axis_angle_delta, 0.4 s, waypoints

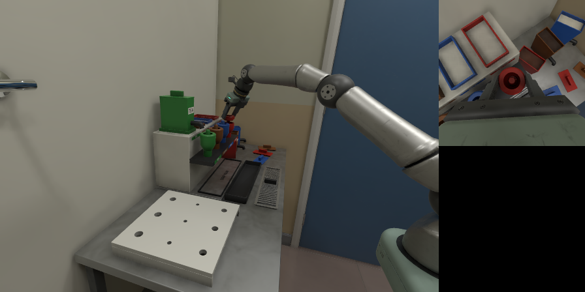R 700 -435 260, 43 -25 -86, -50 -87 0, 57. Base. Camera 438 548 437, 28 -91 -31, -95 -31 3

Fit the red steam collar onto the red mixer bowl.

position: 0.0 0.0 -2.7; rotation: 0.50 0.05 0.86 0.7; gripper: 4.7
base: 0.0 0.0 0.0
